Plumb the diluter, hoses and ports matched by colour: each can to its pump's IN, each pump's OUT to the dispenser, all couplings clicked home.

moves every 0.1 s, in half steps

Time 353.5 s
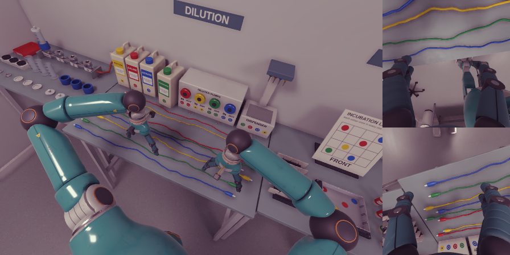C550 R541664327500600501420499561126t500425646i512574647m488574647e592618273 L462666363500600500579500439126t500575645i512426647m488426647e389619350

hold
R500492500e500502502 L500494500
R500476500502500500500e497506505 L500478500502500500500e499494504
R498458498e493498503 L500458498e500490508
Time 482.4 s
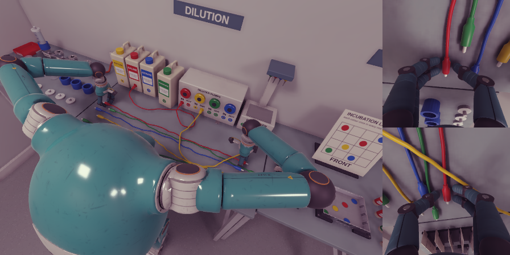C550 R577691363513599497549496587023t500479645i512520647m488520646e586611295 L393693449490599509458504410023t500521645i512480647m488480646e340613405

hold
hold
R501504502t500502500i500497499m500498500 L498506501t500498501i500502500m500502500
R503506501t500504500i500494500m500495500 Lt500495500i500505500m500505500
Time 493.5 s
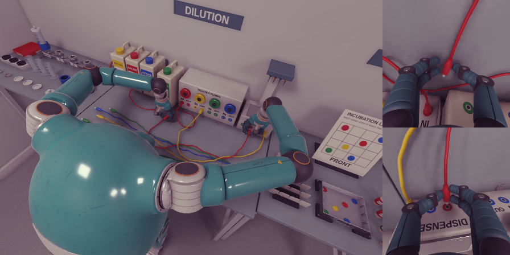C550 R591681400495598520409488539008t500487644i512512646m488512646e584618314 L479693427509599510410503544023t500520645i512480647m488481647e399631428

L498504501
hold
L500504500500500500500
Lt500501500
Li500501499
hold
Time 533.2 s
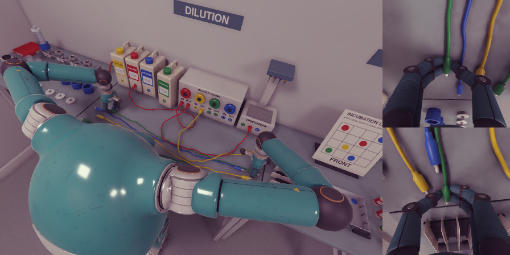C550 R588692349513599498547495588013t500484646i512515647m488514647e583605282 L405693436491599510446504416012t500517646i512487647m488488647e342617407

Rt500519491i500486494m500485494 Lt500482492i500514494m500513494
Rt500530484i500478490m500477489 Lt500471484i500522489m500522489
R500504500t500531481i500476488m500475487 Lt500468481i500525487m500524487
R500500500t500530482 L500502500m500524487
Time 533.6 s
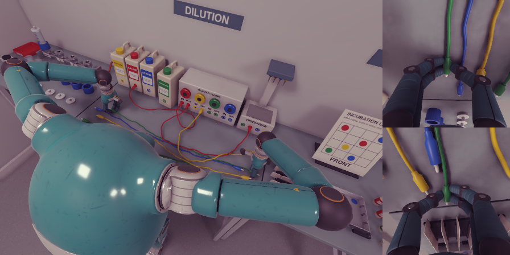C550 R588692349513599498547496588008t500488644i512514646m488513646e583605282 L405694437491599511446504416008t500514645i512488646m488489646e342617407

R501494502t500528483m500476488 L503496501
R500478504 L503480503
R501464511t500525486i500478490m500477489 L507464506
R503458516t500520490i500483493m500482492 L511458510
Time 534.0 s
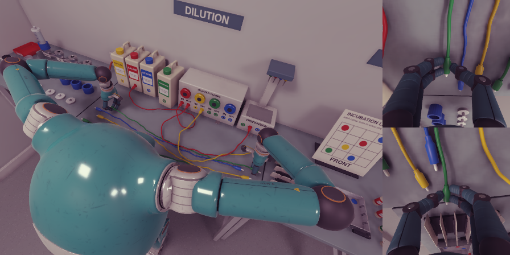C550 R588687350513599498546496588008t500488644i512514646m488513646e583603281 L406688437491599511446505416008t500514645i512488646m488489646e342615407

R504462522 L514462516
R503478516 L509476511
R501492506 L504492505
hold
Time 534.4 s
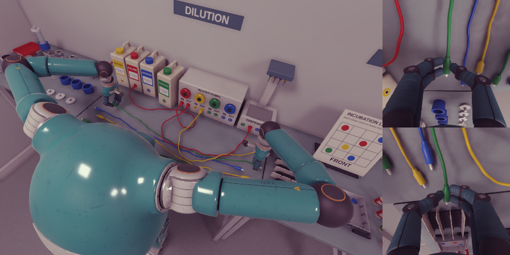C550 R588682353513599498546496588008t500488644i512514646m488513646e583603283 L408684439491599511446504416008t500514645i512488646m488489646e343614409

hold
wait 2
R502502499 L498502501
R502504499 L498504501
hold
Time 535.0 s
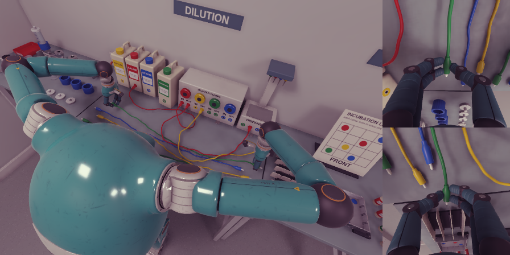C550 R589683353513599498546496588008t500488644i512514646m488513646e583603283 L407684440491599511446505416008t500514645i512488646m488489646e343614408

hold
hold
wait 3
R504484514e502494510 L504482509
R512466530500498500500 L510464522500502500500
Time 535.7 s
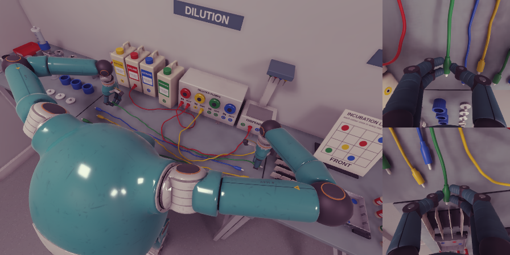C550 R589680355513599498546496589008t500488644i512514646m488513646e583603283 L408682441491599511446505416008t500514645i512488646m488489646e343614409

R518458549502486499500 L519456535500512500500
R520462563502474499500 L525460539500526500500
R510476579504462500500 L535472537501536497500
R495490584504456500500 L543488531503542497500
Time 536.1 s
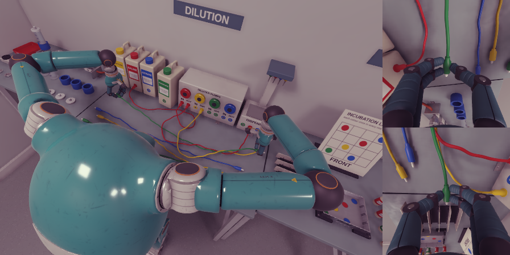C550 R592674369513599503526494596008t500488644i512514646m488513646e585605292 L414675449495599512430505429008t500514645i512488646m488489646e348614412

R472498577504452498500 L551500516504546498500
R452502568506452499500 L556502498504546498500
R439504559506452499500 L557502489503546497500e528506518
R436504552506452499500 L557502485501546497500
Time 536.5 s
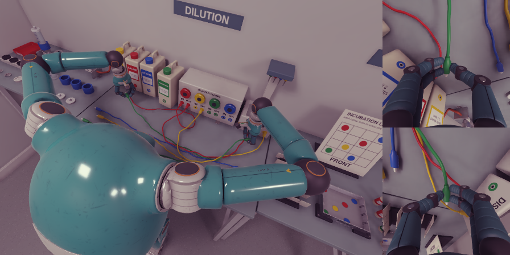C550 R581674384512599511490490599008t500488644i512514646m488513646e585610303 L426675449501599515410508457008t500514645i512488646m488489646e354616417

R434504548504452500500 L556502483501546497500
R434504548504452500500e496508539 L555504481501546497500
R435502545504452500500 L553504482503544497500
R434502544505452502500 L553502482503544497500t500470483i500526487
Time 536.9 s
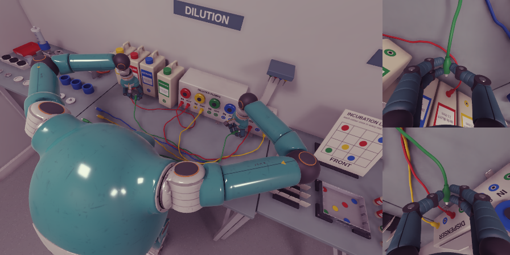C550 R567674394507598518455487589008t500488644i512514646m488513646e585613311 L438676445508599514401510490008t500514645i512488646m488489646e360619420

R432504544505452502500 L555504481503544497500
R432502544506454499500 L555502481503546497500
R431504545506454499500 L555504481502546499500
R430504548504452500500t500520491i500482492m500481491 L557504480502544499500
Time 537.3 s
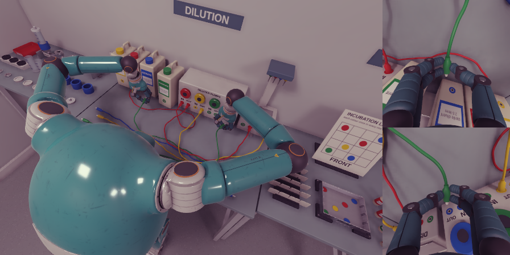C550 R552675404500597523427484567008t500488644i512514646m488513646e583617321 L451677441514598512404511524008t500514645i512488646m488489646e367622423

R428504553504452500500 L561504480501544497500
R428508555504454500500 L563508484501542497500
R440516556504464500500 L559516495501534497500
R456522558503476501500e471516557 L554524508501522497500
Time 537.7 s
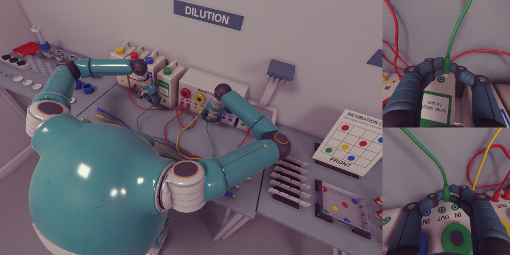C550 R538678416493597524410483541008t500487645i512513646m488512646e577621334 L464679439519598507414513550008t500514645i512488646m488489646e378625426

R478524548 L539526517502510499500
R496524535 L523526520
R505516520 L509516516
R504510509 L504510509
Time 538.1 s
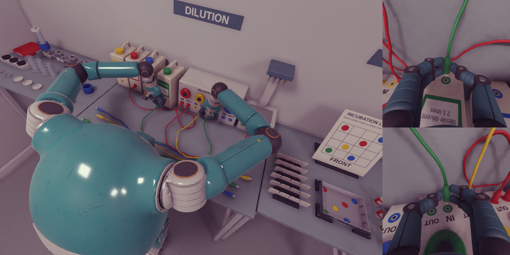C550 R536682423492597524410483539008t500487645i512513646m488512646e573624341 L469684442519598507416512552008t500514645i512488646m488489646e384628427

R502504504
L501502502
hold
hold
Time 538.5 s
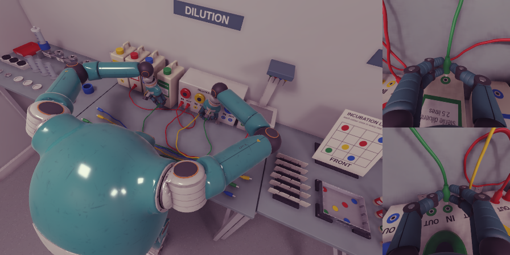C550 R536682423492597524410483539008t500487645i512513646m488512646e573624342 L469684443519598507416512552008t500514645i512488646m488489646e384629427

hold
hold
hold
R500498500
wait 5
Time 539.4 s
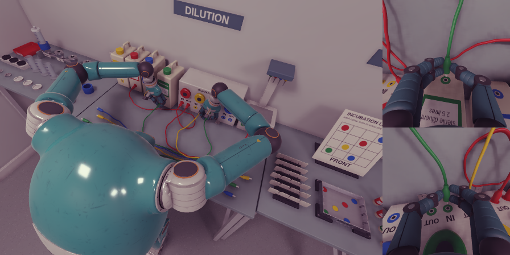C550 R536682423492597524410483539008t500487645i512513646m488512646e573624341 L469684443519598507416512552008t500514645i512488646m488489646e384629427

R503498505500496500500 L501498502500502500500
R502498510499494498500 L504496505
R504498514499496498500 L506498508498502501500
R505500515500496500500 L507500510
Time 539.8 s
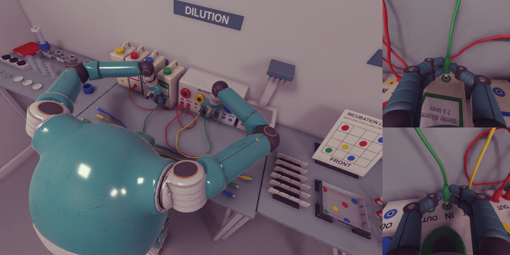C550 R537682426492597524408484536008t500487645i512513646m488512646e572624343 L470684444519598507416512553008t500514645i512488646m488489646e385629427

R504502514 L507502510
R505504511502500499500 L506504508
R503506507 L503506507
R503506505 L505506506
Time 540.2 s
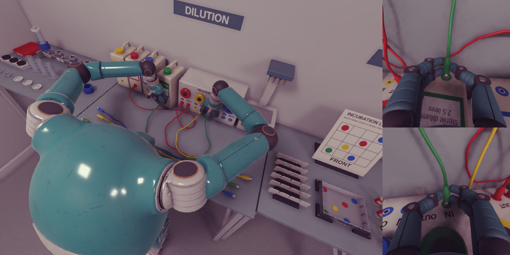C550 R538683428492597524408483535008t500487645i512513646m488512646e571625344 L471685446519598506416512553008t500514645i512488646m488489646e386629428

R501504506 L504504505i500526486
R501500506 L502500504
R502498504 L502498504
Rt500522488i500482492
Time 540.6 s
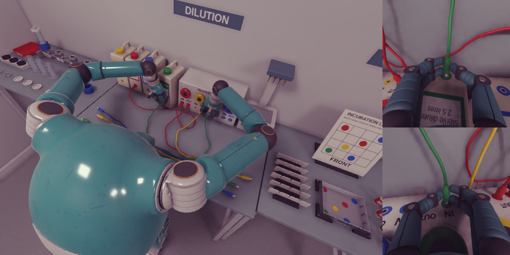C550 R538683428492597524408483535008t500487645i512513646m488512646e571625345 L471685446519598506416512553008t500514645i512488646m488489646e387629428

Rt500525486i500479491m500479490 L501498502
Rt500528483i500477489m500477488
R501498502
Rt500529483i500476488m500476488 L500500500
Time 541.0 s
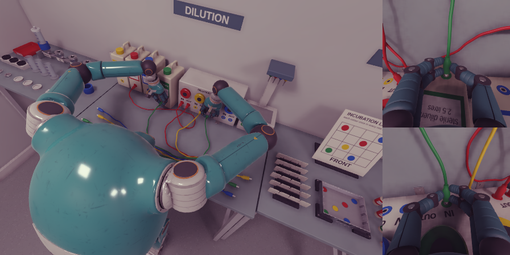C550 R538683428492597524408483535007t500488645i512513646m488512646e571625345 L471685447519598506416512553008t500514645i512488646m488489646e387629428

hold
R503498505 L502502504
R505498511 L506502508
L509502514
